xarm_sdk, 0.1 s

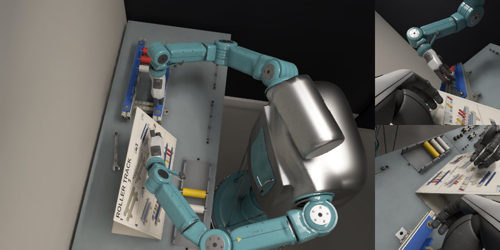R 451 -373 936, -4 -28 -96, 25 93 -28, 39, tips 15 20 124, 21 74 125, 4 74 125. L 489 -137 978, 2 -42 -91, -1 91 -42, 39, tips 15 -20 124, 21 -74 125, 4 -74 125. Base. Camera 511 419 2365, -10 -41 -91, -99 14 4
right.set_servo_cartesian([450.7, -373.0, 936.2, -163.7, 1.8, 165.6])
right.set_gripper_position(341)
right.move_thumb(14.8, 20.4, 123.9)
right.move_index(21.5, 74.1, 125.0)
right.move_middle(3.7, 73.7, 124.9)
left.set_servo_cartesian([489.3, -137.5, 977.8, -155.1, 0.6, -179.2])
left.set_gripper_position(344)
left.move_thumb(15.0, -20.0, 124.3)
left.move_index(20.6, -73.6, 125.4)
left.move_middle(3.9, -74.0, 125.3)
base.move(0.0, 0.0, 0.0)

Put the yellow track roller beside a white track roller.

right.set_servo_cartesian([438.6, -311.5, 935.4, -167.7, 1.4, 165.3])
right.set_gripper_position(340)
right.move_thumb(14.9, 19.9, 123.9)
right.move_index(21.5, 74.2, 125.0)
right.move_middle(3.8, 73.7, 124.8)
left.set_servo_cartesian([489.3, -137.4, 977.8, -155.1, 0.7, -179.2])
left.set_gripper_position(346)
left.move_thumb(15.1, -19.7, 124.3)
left.move_index(20.6, -73.7, 125.3)
left.move_middle(3.9, -74.0, 125.2)
base.move(0.1, -0.2, 0.0)
